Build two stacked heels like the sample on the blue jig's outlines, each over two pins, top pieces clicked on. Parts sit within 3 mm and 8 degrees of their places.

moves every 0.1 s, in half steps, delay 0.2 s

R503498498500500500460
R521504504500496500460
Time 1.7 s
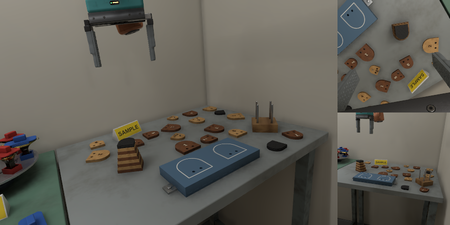C516 R476504368500600500400500490110

R546514513500488500460
R582530527500474500460
R615542541500462500460
R638554549500450500500
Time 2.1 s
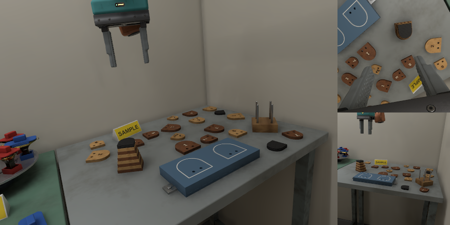C516 R481506370500600500401500485041

R648558552500442500500
R650558551503436501500
R650558551502434499500
R648558552502432499500
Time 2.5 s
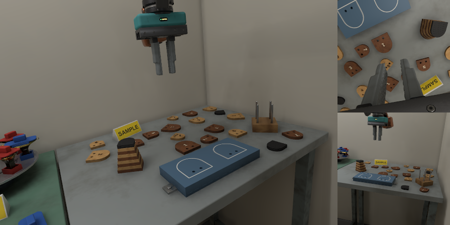C516 R503515378500600499410500456022

R649558554502430499500
R649560554500430500500
R649560554500430500500
R649560554502434499500
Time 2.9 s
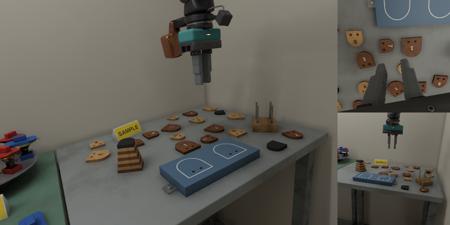C516 R529526388500600500436499423022

R648560552502438499500
R639556548502446499500
R623554543502456499500
R595548534502468499500
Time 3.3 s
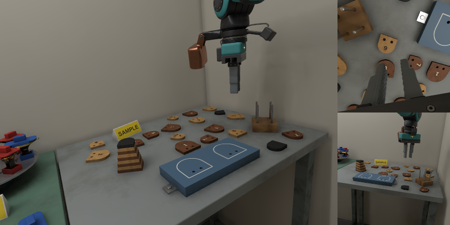C516 R550535395499600500462500407022

R565542521501480497500
R536530512
hold
hold
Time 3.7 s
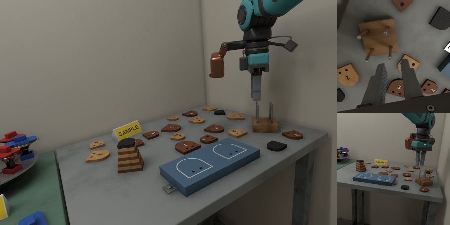C516 R563542400500600500476500403022

R500500500500500500500
hold
hold
hold
R501496497
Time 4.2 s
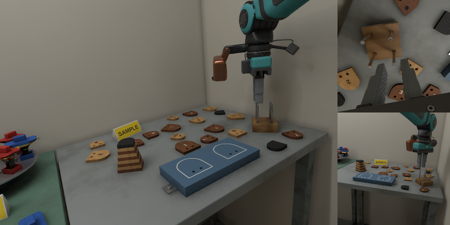C516 R563544401500600500477500403022

R501494497
R500494496
hold
hold
hold
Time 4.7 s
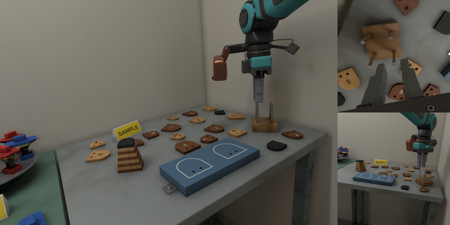C516 R563543400500600500477500403022

hold
R500504500
R500512500
R497530499
R499542498
R499540498
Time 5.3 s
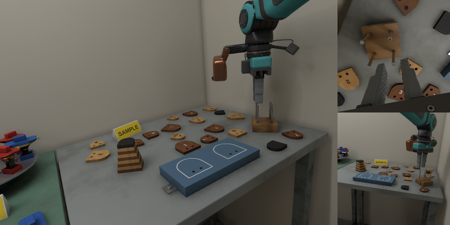C516 R563544401500600500477500403022

R501528497
hold
R501504497500500500478
hold
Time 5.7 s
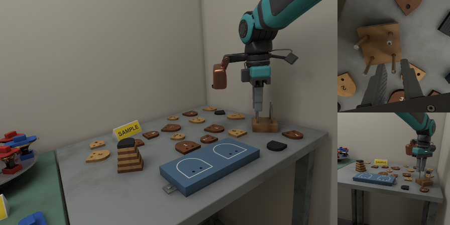C516 R563550401500600500477500403022

hold
hold
R499492498
R499466498
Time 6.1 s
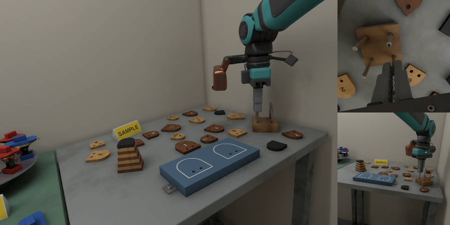C516 R563551401500600500477500403004

R500430496
R495388487501496502500
R485362469501494502500
R466382434500484500500
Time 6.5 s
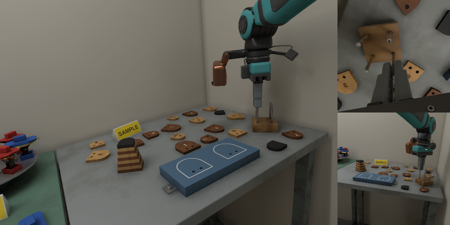C516 R562540400500600500477500403004

R445422398500474500500
R427472369500462500500
R412506359500454500500
R401528361500450500500
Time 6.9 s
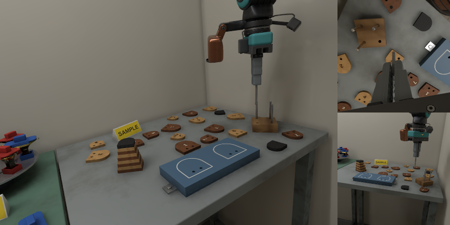C516 R556528387500600500489500401004

R392536368498446501500
R383540378498446501500
R374540385498446501500
R365538395498448501500
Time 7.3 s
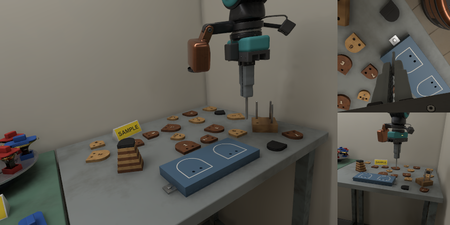C516 R539532366500600501517501401004

R362538405499450503500
R370536419499458503500
R385536434499468503500
R415534454498478501500
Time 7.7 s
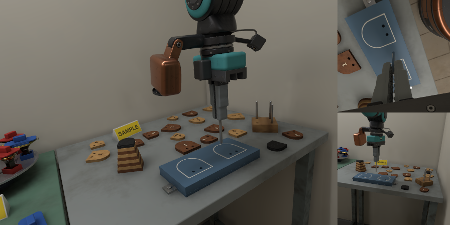C516 R518539350501600501543500410004

R444532470
R472524483498494501500
hold
R496502497501498502500
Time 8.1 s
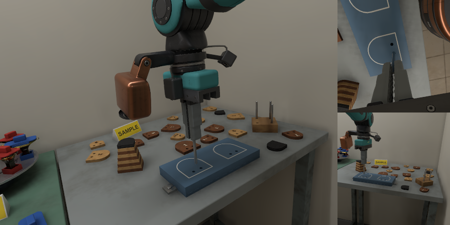C516 R507544344501600500552500415004

hold
hold
R502498499
hold
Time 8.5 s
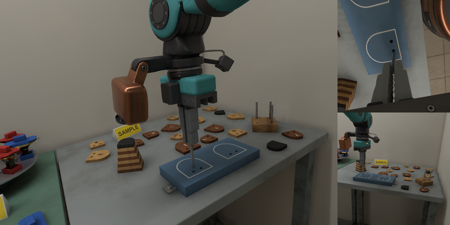C516 R506545344500600500553500415004

hold
R503500498
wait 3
R503502501498500501500
R503508501497500504500
R503512501
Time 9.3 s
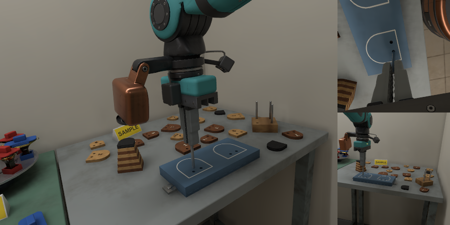C516 R506545344500600500553500415004

R503512501
R502514499
R502516499
R501520497
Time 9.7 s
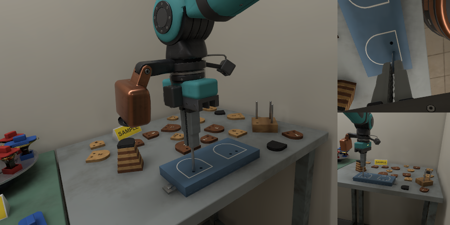C516 R507547345498600499553500415004

R502518499
R502512499
R502506499
hold
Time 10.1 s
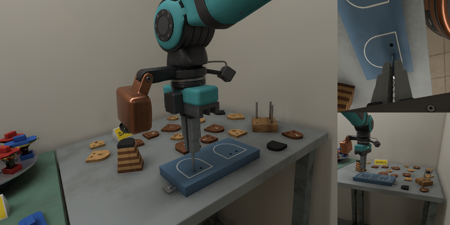C516 R507550345498600499553500415005

hold
hold
R502498499500500500517
hold
hold
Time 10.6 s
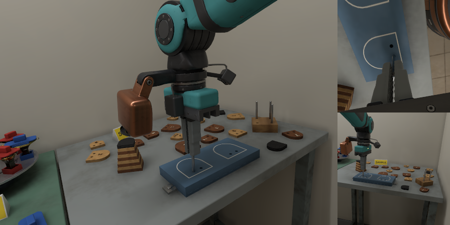C516 R507551345498600499553500415005

hold
R502482499
R504456500
R521426513
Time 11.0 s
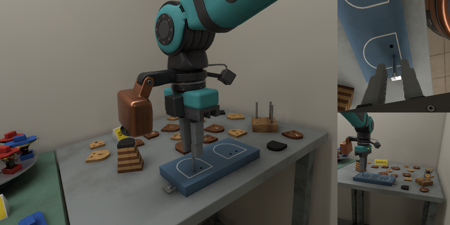C516 R507551345498600499553500415022

R546406534
R576416558
R601444578502502499500
R618476592
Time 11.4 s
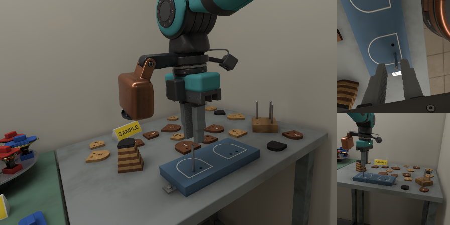C516 R510540348498600499553500415022

R628498598
R631508598501500497500
R632512600
R632512600
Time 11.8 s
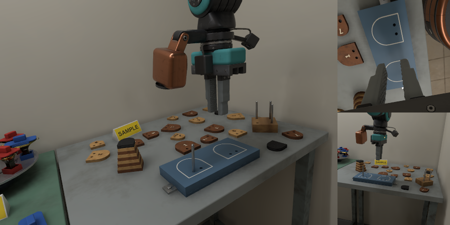C516 R531536364498600499552500415022

R630512601503500496500
R629514599
R628514598
R620516591
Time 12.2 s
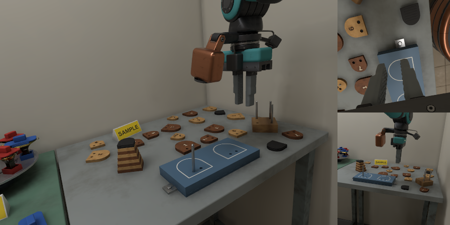C516 R551538380499600499552500415022

R607518580
R583520561
R556522542
R532520524
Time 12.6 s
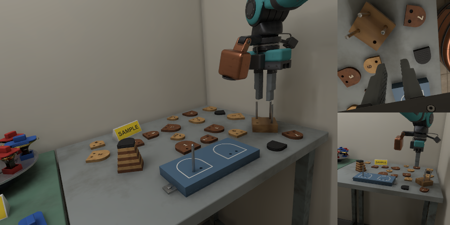C516 R567540393499600500552500415022

R515512510
hold
hold
hold
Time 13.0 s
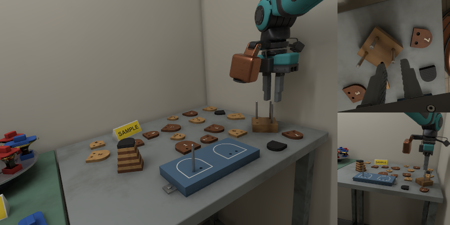C516 R572543397499600500552500415022

hold
hold
R499498498
R497498499
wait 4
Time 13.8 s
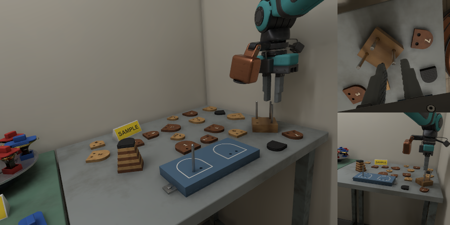C516 R572543397500600500552500415022

R501502497
R501510497
R501526497
R501540497
R501540497
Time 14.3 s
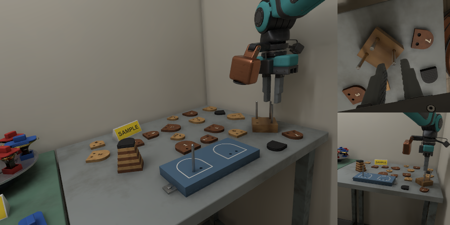C516 R572545397500600500552500415022

R501528497
hold
R499504498500500500478
hold
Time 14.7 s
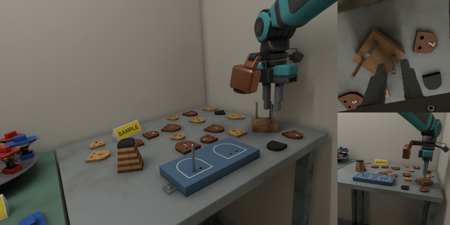C516 R572550397500600500552500415022

hold
hold
hold
hold
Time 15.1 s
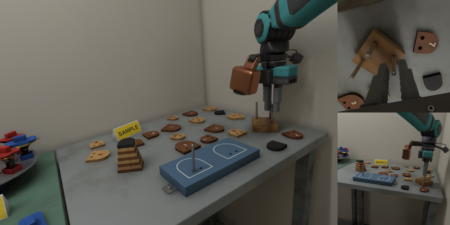C516 R572551397500600500552500415005

R501492497
R501468497
R498434497
R490394490
R473370476
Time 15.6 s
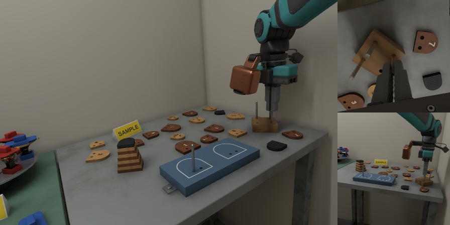C516 R572549397500600500552500415004

R442384450
R411418426
R386466408
R376502398
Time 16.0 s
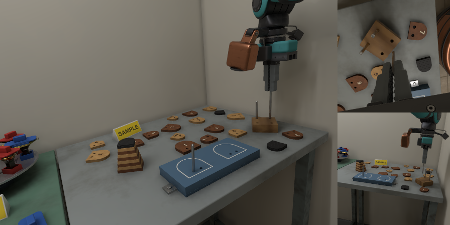C516 R567531393500600500552500415004

R372526395
R371536393
R370538394
R369538393
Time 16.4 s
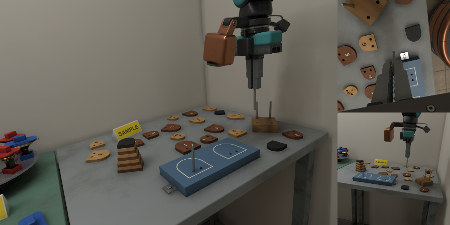C516 R548530377501600500552500415004

R371538393
R375538396
R388538407
R404538419
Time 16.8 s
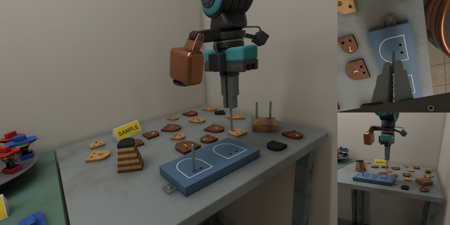C516 R527536361501600500552500415004

R430536441
R455532461
R477522479
hold
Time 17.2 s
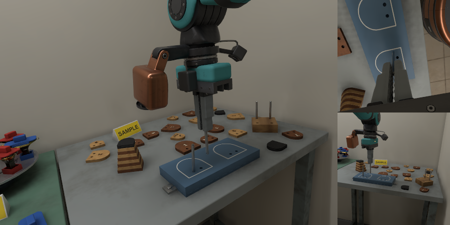C516 R512543348500600500552500415004

hold
hold
hold
hold
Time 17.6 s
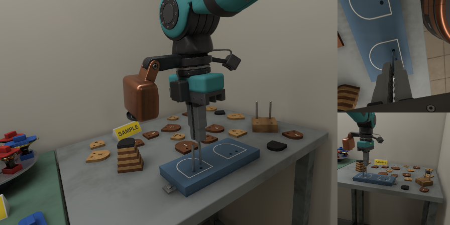C516 R510545347500600500552500415004

hold
R503498501
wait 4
R501502497
R500508496
R500512496
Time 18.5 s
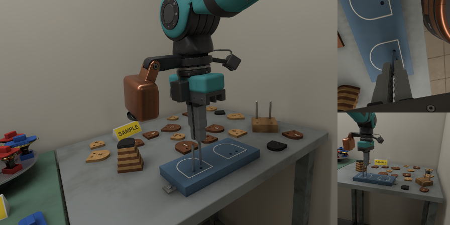C516 R511545347500600500552500415004

R501512497
R502514499
R502516499
R502518499
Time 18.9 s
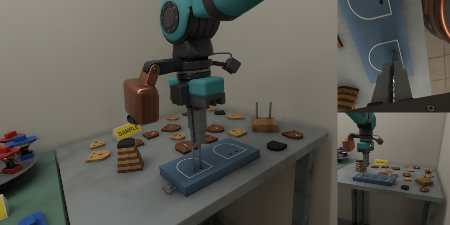C516 R510547347500600500552500415004

R501518497
R501514497
hold
hold
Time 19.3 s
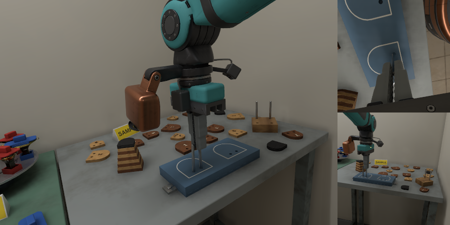C516 R510550347500600500552500415005

R502498499
hold
hold
R502498499500500500517
hold
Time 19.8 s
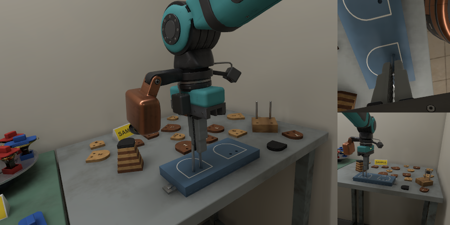C516 R510551347500600500552500415005

hold
hold
R502480499
R503452501
R513416511501502502500
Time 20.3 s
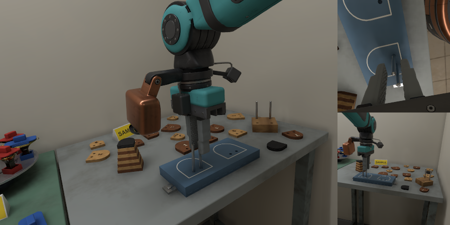C516 R510551347500600500552500415022

R530388529501506502500
R555392556500512500500
R580422586500518500500
R599464607499524498500
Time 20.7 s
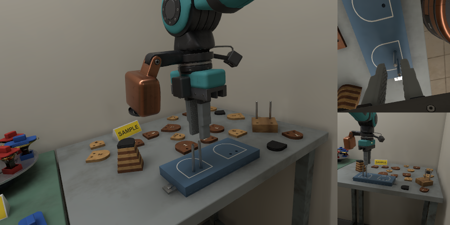C516 R513538349499600500551501414022

R610496619500530500500
R615514623501532497500
R615520623502534499500
R615524623501534497500
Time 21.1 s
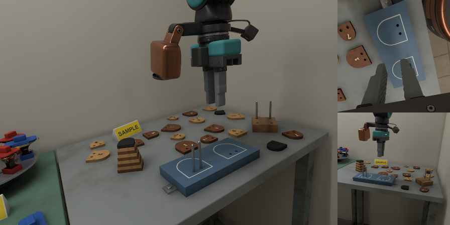C516 R527532366499600499539500408022

R615524623501536497500
R615524623501534497500
R613526624502532499500
R606526615502528499500
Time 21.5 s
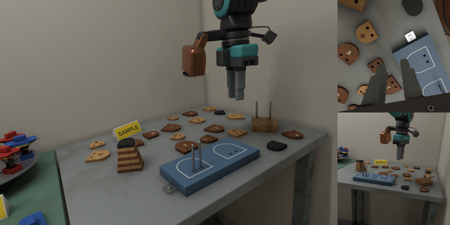C516 R547536389499600499519499402022

R594526601502522499500
R574526578501516497500
R551526554501510497500
R531522531
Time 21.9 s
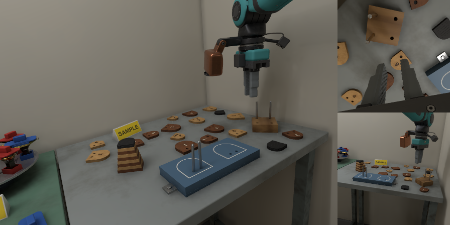C516 R563540406499600500505500400022

R515514515
hold
hold
hold
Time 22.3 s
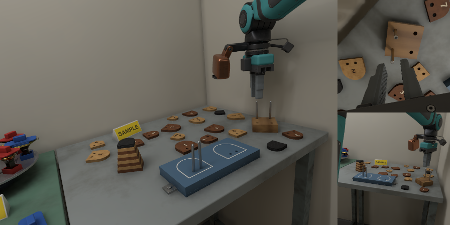C516 R566543410500600500503500400022

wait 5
R499502498
R499510498
R499528498
R499540498
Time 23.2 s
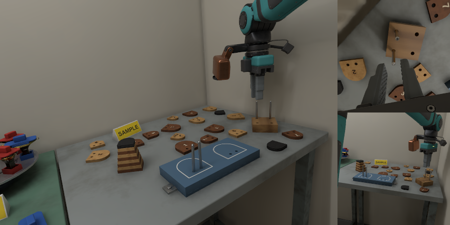C516 R566544410500600500503500400022

R499540498
R501528497
hold
R501502497503500501478
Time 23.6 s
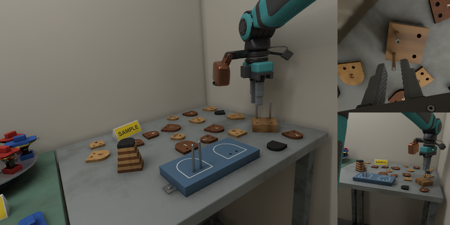C516 R566549410500600500503500400022

hold
R499498498
R499498498500500500500
R500494500
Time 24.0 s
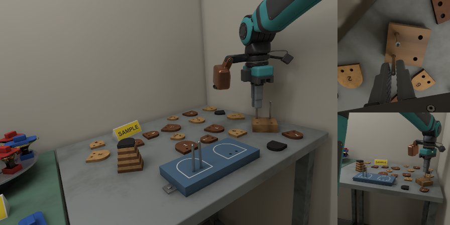C516 R566551410500600501503501400005

R501470497
R500438496
R492396486500498500500
R482372471500496500500
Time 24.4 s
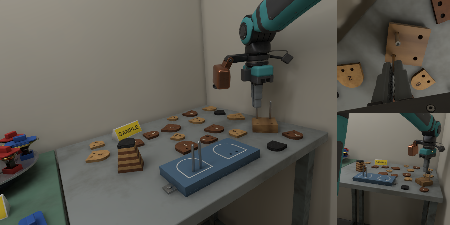C516 R566547410500600500503500400004

R458388441500486500500
R437422409500478500500
R419470385500468500500
R411508374500462500500
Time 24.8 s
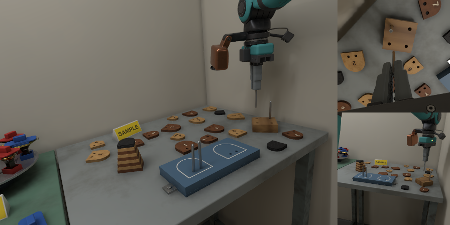C516 R562531405500600500507501400004

R407532371498458501500
R407544371498456501500
R409546370498458501500
R411546374500460500500
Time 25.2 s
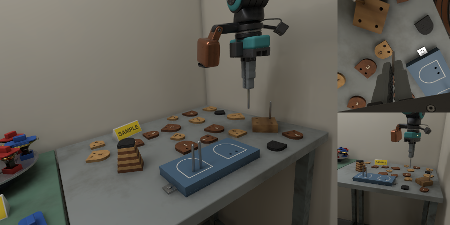C516 R547533383500600501530500405004

R420544387501466502500
R433542405499474503500
R453538432499482503500
R470532455498490501500
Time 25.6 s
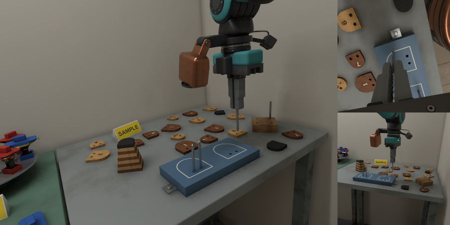C516 R535539366501600501547501412004

R485522477
hold
hold
hold
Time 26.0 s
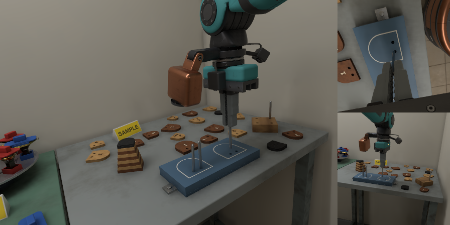C516 R530544359500600500552500415004

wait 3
R502498499
hold
hold
R502502499498500501500
R503506498499500503500
R503510498
R502512499
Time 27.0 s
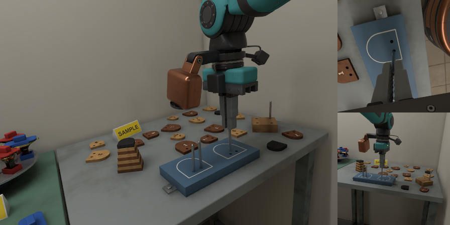C516 R530545359500600500552500415004

R502514499
R502518499
R501520497
R502526499
